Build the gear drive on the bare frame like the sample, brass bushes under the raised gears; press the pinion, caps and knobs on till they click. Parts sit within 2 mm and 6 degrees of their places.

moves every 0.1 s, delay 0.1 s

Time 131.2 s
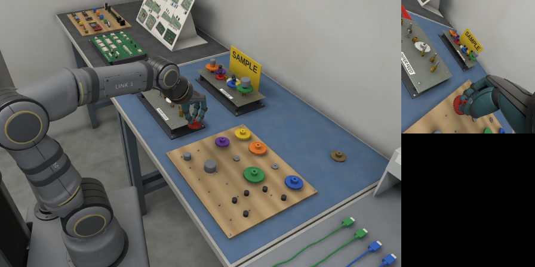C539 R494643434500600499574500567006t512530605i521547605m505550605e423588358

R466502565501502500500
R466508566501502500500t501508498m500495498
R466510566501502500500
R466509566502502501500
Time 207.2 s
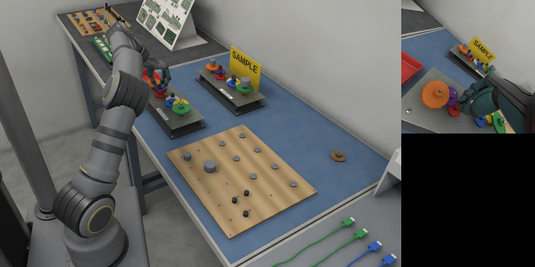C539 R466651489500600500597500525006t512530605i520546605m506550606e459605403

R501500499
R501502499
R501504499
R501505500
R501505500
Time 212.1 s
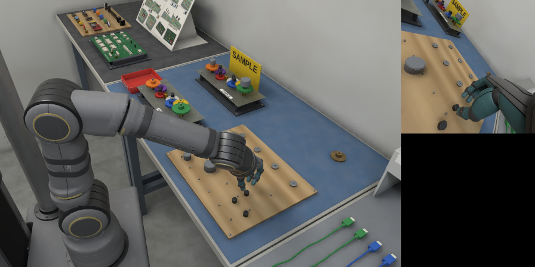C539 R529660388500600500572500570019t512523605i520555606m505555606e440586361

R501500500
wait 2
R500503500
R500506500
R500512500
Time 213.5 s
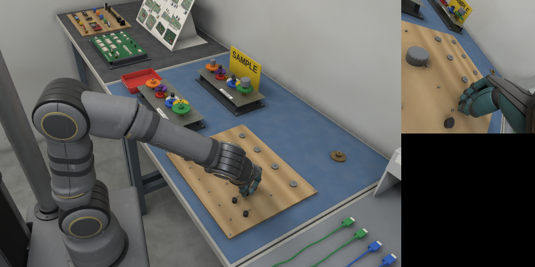C539 R530667387500600500572500570006t512530605i520549605m505548606e443587362

hold
Ri499496498
Rt501508497
hold
hold
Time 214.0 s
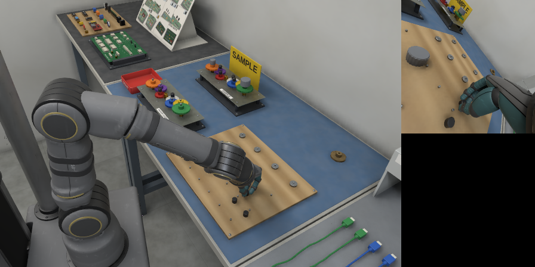C539 R530667387500600500572500570005t512531605i520549605m505549605e443587362

hold
hold
R500501500
hold
R500502501
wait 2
R501501500
hold
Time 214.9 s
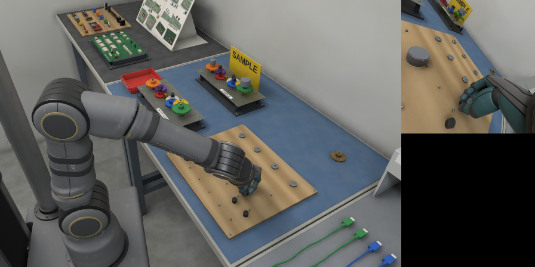C539 R529668388500600500572500570005t512531604i520549605m505549605e443587362

R501498499
R501490499
R500482500
R497479505
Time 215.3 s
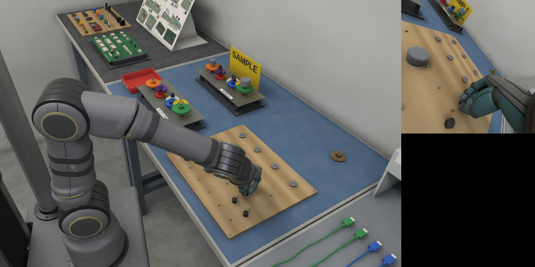C539 R529667388500600500572500570005t513531604i520549605m505549605e442587362

R493481512
R485483525
R477483537
R470482548
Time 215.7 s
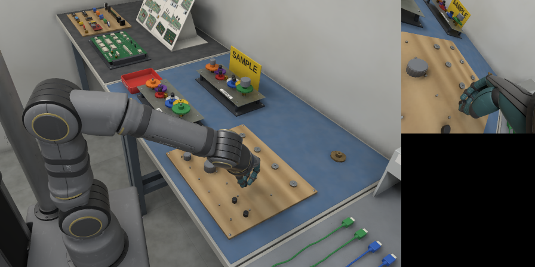C539 R528661391500600500572500570005t513531604i520549605m505549605e438586361

R466481555500501500500
R464481558
R463481560
R462482560500501500500
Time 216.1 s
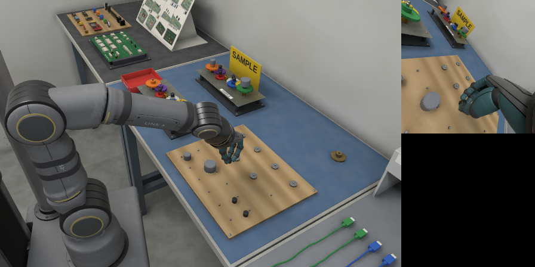C539 R517655408500600500572500569005t513531604i520549605m505549605e430587360

R462482560
R462482560
R463481560501501501500
R463482560501502501500
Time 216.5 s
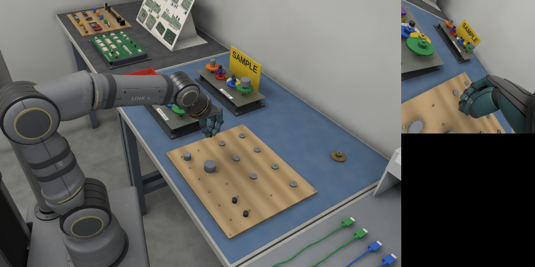C539 R505649427501600499573500569005t513531604i520549605m505549605e426587361

R463483560
R463487560
R463493560501501500500
R462500560
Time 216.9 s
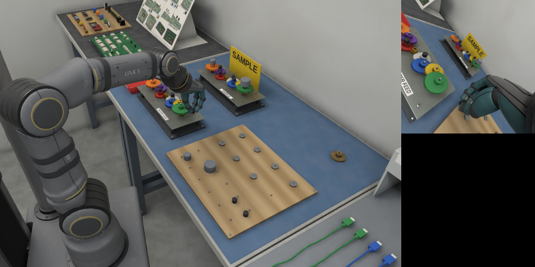C539 R493643447500600499574500567005t513531604i520549605m505549605e429587365

R464505558501501500500
R468510551
R475513541501501500500
R484515527e530508518
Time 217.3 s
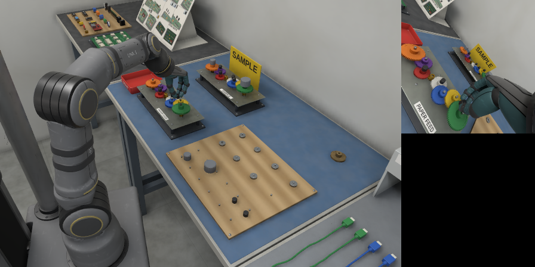C539 R481644466500600499574501567005t513531604i520549605m505549605e443587372

R492513514
R498508505
hold
R500500500501500500500
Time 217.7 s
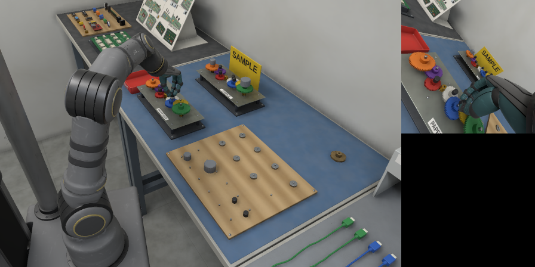C539 R477649473500600499575500566005t513531604i520549605m505549605e450589376

hold
hold
hold
R502500498
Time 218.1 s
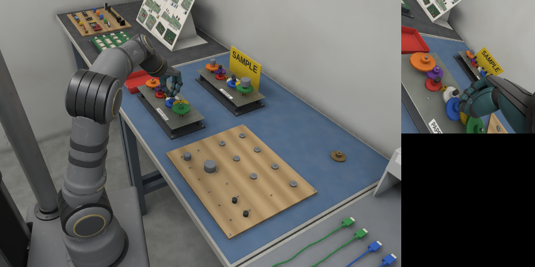C539 R477649473500600500575500566005t513531604i520549605m505549605e450589376

hold
R502502498
R501504498
R501506499
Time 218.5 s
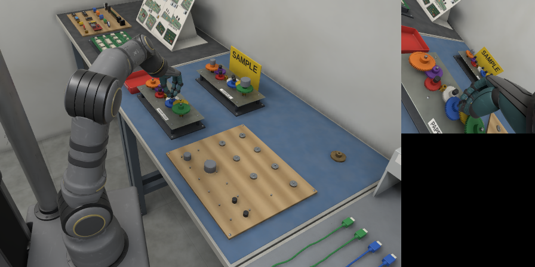C539 R477649473500600500575500566005t513531604i520549605m505549605e450589376

R501507499
R501506499
hold
hold
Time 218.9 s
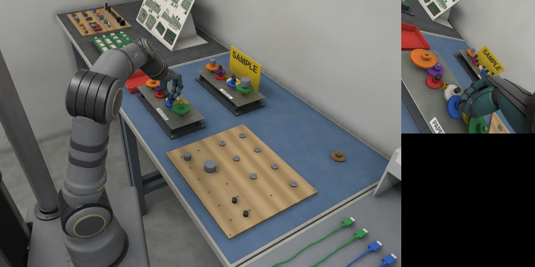C539 R477652473500600500575500566005t513531604i520549605m505549605e451589376

hold
Rt500508497i499496499m500496498
hold
hold
hold
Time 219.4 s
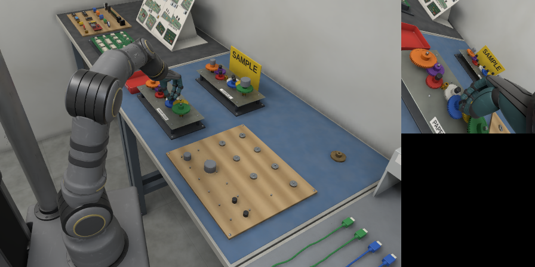C539 R477652473500600500575500566005t512531604i520549605m505549605e450589376

R501499499
hold
hold
hold
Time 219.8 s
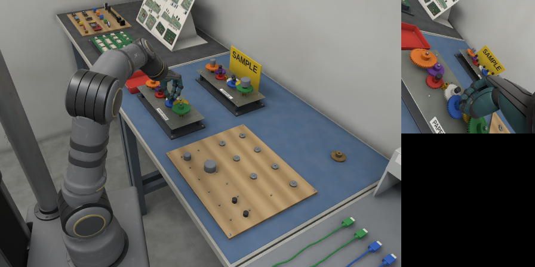C539 R477652473500600500575500566005t512531604i520549605m505549605e450589376

Rt500504499i500498499m500498499
R501499499t499500500i500499500m500499500
Rt500499500i500501500m500501500
Rt500499500i500502500m500502500
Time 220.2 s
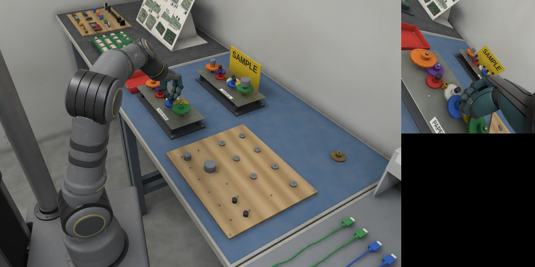C539 R477652473500600500575500566007t512530604i521549605m505549605e450589376

Rt500498500i500503500m500503500
R501499499t500497500i500503500m500503500
R501497499t500495500i499504500m500504500
R501495499
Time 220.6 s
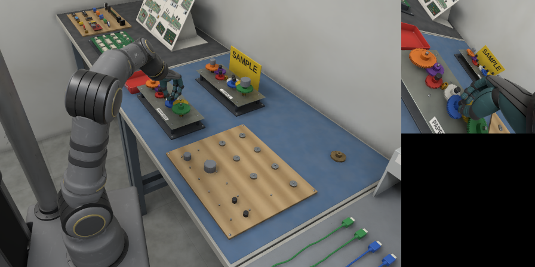C539 R477652473500600500575500566012t512527604i521552605m505552605e450589376

R501491498t501497500
R502488496500501500500
R506482487500505500500
R512479476500508500500
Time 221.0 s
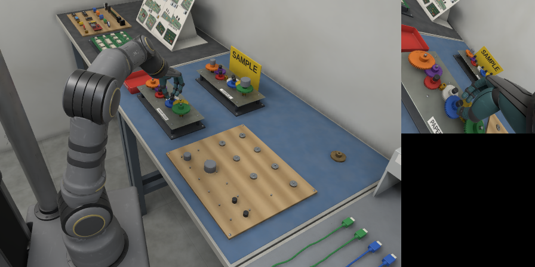C539 R477649472500600500575500566019t513524605i520555605m506555605e450589376

R520480460500513500500
R526484448500517500500
R531491440500520500500
R532497436500521501500
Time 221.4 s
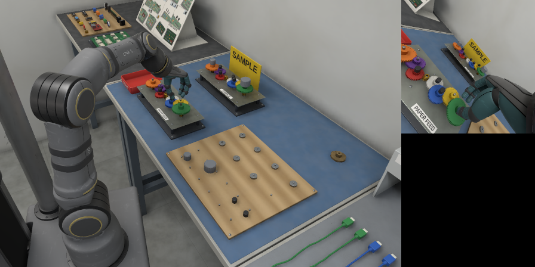C539 R483643460501600500584499554019t513524605i520555605m506555605e439587370

R533505436500521501500
R532511435499521501500
R532515436499522500500
R532516436499522500500
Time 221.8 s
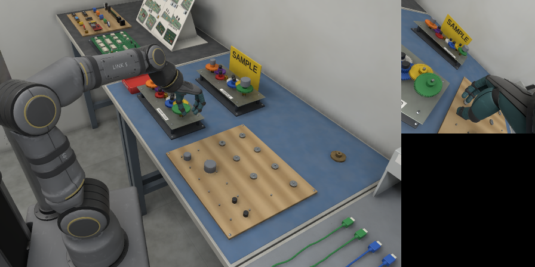C539 R494645439500600501594500533019t513524605i520555605m506555605e424588365

R532517436499522500500
R532518436499521500500
R532518436500521500500
R532518436500521500500
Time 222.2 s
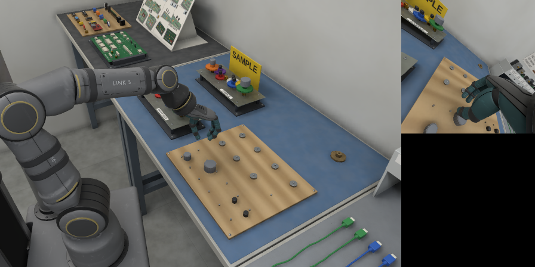C539 R504650418500600500600500510019t513524605i520555605m506555605e418589364

R532518436500521500500
R532518436499521500500
R531517439499520499500
R529516443499519500500
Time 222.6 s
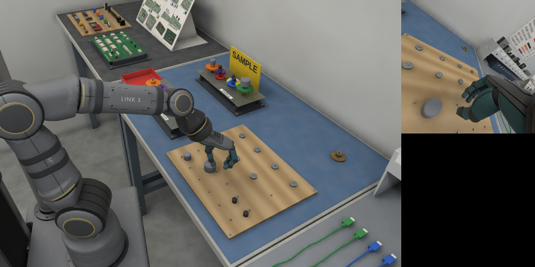C539 R514656398500600501599501486019t513524605i520555605m506555605e418589366

R523513454499515500500
R517510466500511500500
R510505480500507499500
hold
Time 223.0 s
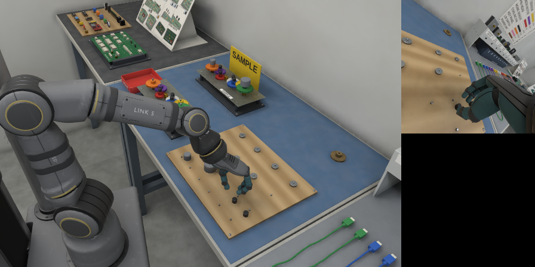C539 R521660383500600500595500470019t513524605i520555605m506555605e423588367

hold
hold
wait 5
R501504501
R500508501
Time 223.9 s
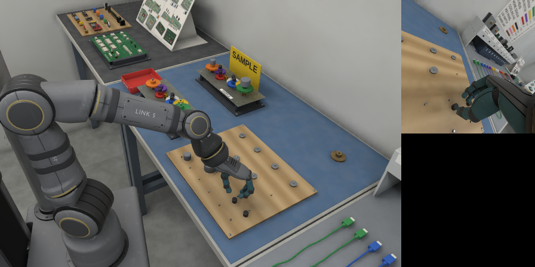C539 R521661382500600500595500468019t513524605i520555605m506555605e424588368

R500515500
R500518500t500503500i500497500m500497500
R501517499t500506500i500495500m500495500
R501513500i500495500m500495500
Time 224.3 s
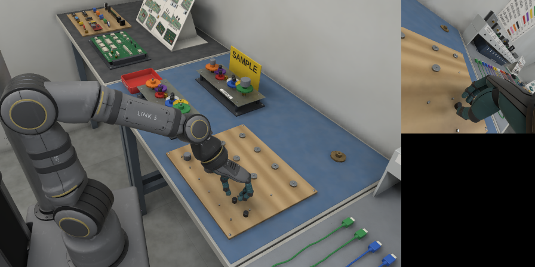C539 R521664382500600500595500468018t513524605i520554605m506554605e425588368

Rt500505500i500495500m500495500
Rt500505500i500495500m500495500
Rt500499500m500499500
Rt500504498i499498499m500498499
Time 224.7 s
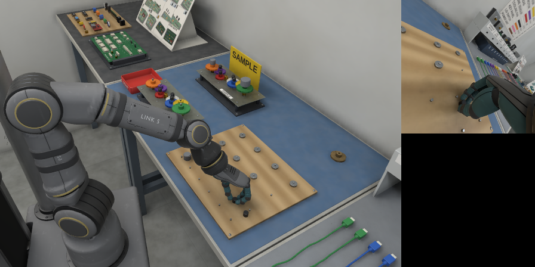C539 R521667382501600500595500468008t513529605i520549606m506549606e427587368

Rt501509497i499498498m500497498
Rt501508498m500498499
Rt500506498i500499499
Rt500505499i500498500
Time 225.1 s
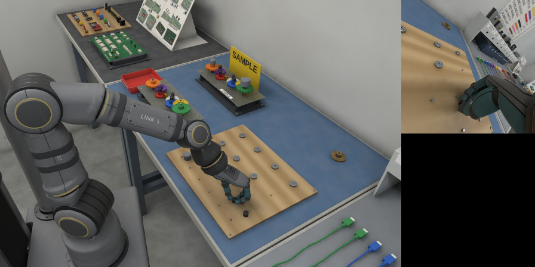C539 R521667382500600500595500468006t513530604i520549605m506548605e427587368

hold
hold
R501491500
R500482500t500505498i499497499
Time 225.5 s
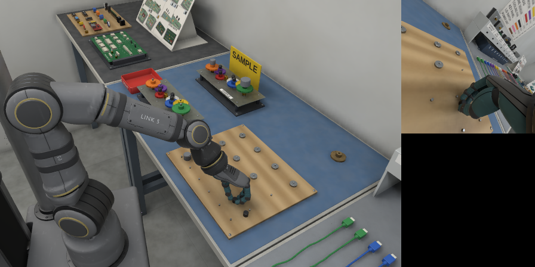C539 R521667382500600500595500468006t513530605i520549606m506549605e427587368

R498479504500499500500
R495481509500497500500m499497498
R490482522500494501500
R483480535500491501500
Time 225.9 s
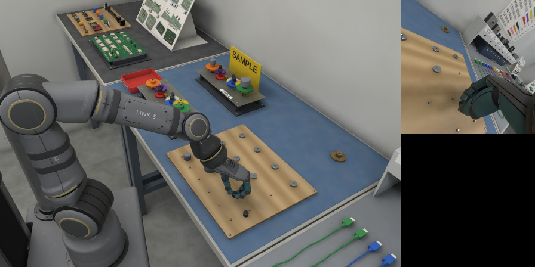C539 R521662383501600500595500469006t513530604i520549606m506548605e424588368

R477478549500488500500
R472477556500486500500
R470477560500486500500
R470477562500485501500t500506498
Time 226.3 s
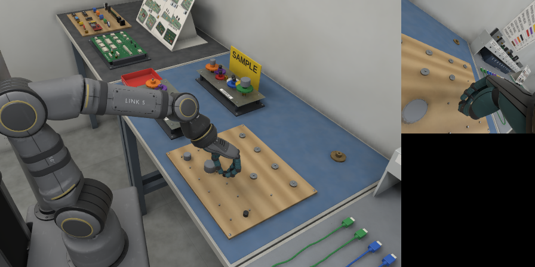C539 R514655396500600500598500480006t513530604i520549605m505548605e419589367

R470477562500485501500t500507498i499496498
R470478562500485501500
R470478562501485500500
R470478562501485500500
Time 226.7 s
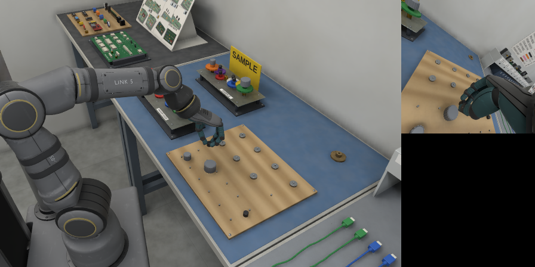C539 R504648417500600499600500496006t513530604i520548605m505548605e418589366

R469482563501485500500
R469486563501485500500
R469494563500485501500
R469500564500484501500
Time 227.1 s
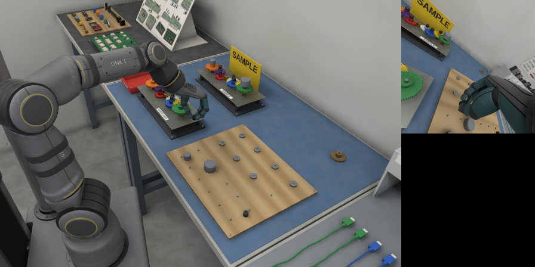C539 R494642437500600499599500513006t513530604i520548605m505548605e424588367

R469504564501484501500
R469505565502484500500
R468506565502484500500
R468507565501484500500
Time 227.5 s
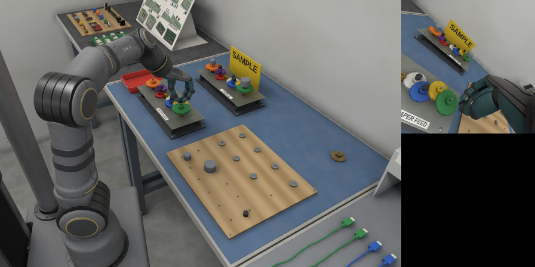C539 R484642458500600499595500530006t513530604i520548605m505548605e444587371

R468509565501484500500e542529552
R469509564501485500500
R471510560501486500500
R474511553500487500500
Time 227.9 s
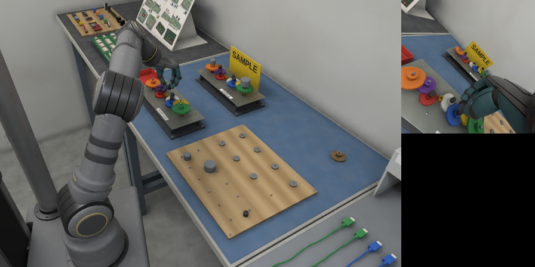C539 R474645480500600500589500547006t513530604i520548605m505548605e460596387

R481511539500490500500
R488509524
R495505511501497500500t500505499i500497500m500498500
Rt500504499i500498500
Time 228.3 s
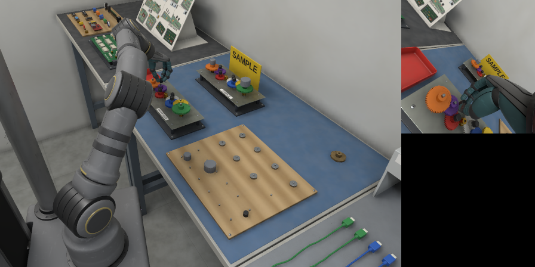C539 R466648494500600499582501557006t513530604i520548605m505548605e461604400

hold
hold
Ri499497499
hold
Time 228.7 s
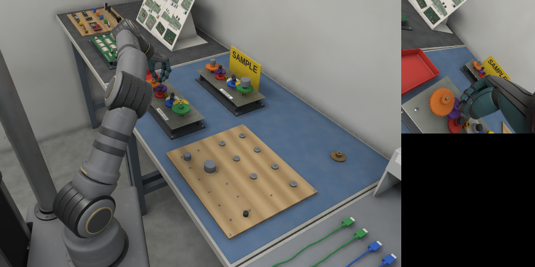C539 R466649496500600500582500558006t513530604i520549606m505549606e460605401

hold
hold
R501499499
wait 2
R501500499
R501502499
R501505499
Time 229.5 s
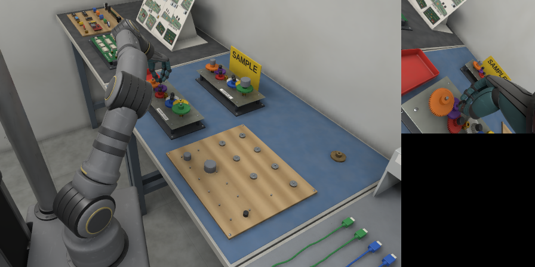C539 R466649495500600500582500558006t513530604i520549605m505549606e461605401

R501505500
R501505500
R501504499
R500504499
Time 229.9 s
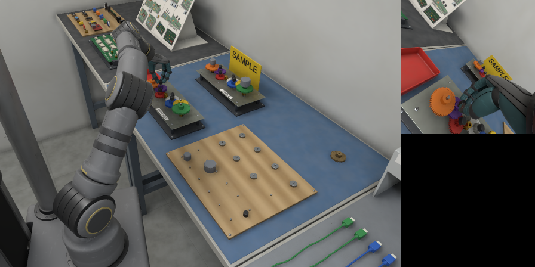C539 R466651496500600500582500558006t513530604i520549605m505549606e461605401

hold
R501501499
R501500499
hold
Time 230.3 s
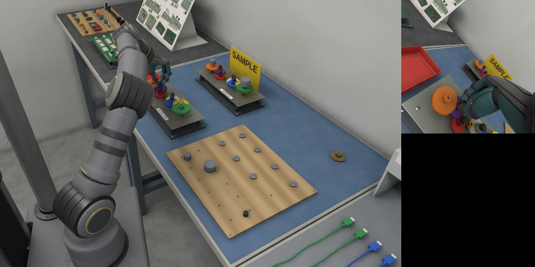C539 R466652495500600500582500558006t513530604i520549605m505548606e461605401

hold
R501499499t500503499i500498499m500499499
R501498499t500501500i500499500m500499500
Rt500499500i500501500m500501500
Rt500498500i500502500m500502500
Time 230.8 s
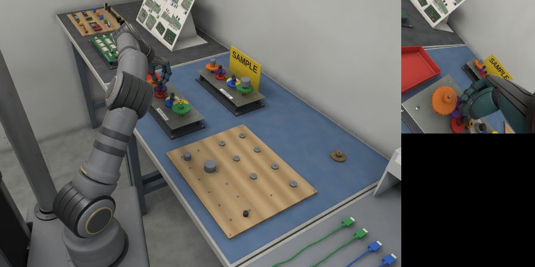C539 R466652495500600500582500558007t513529604i520549605m505549605e461605401

Rt500498500i500503500m500503500
Rt500497500i500503500m500503500
R501498499t500496500i500505500m500505500
R501496499t500497500
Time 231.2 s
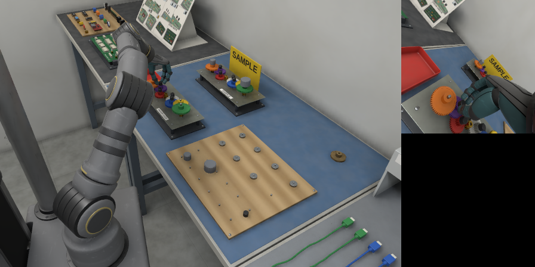C539 R466651495500600500582500558012t512527605i520552605m505551606e461605401

R502493497i500502500
R503489493500501500500
R509486482500504500500
R515484470500508500500
